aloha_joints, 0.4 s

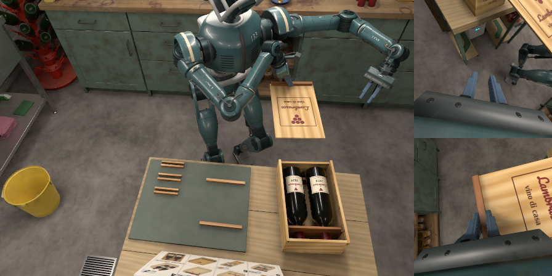R joints 71 -13 -75 115 -126 98 50, 246 193 172, 22 45 -87, 91 -42 2, 15. L joints 75 79 -70 81 -61 84 -70, 462 431 166, 17 -54 -82, -95 -32 1, 26. Torso joints 330. Base. Camera 1117 -505 1158, -59 19 -79, 37 93 -5
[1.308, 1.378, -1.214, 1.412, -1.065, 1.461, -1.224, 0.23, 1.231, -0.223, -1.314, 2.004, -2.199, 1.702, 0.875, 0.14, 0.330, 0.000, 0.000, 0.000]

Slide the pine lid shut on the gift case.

[1.309, 1.377, -1.214, 1.412, -1.067, 1.462, -1.223, 0.23, 1.233, -0.224, -1.315, 2.006, -2.201, 1.705, 0.875, 0.00, 0.330, 0.001, -0.001, -0.002]
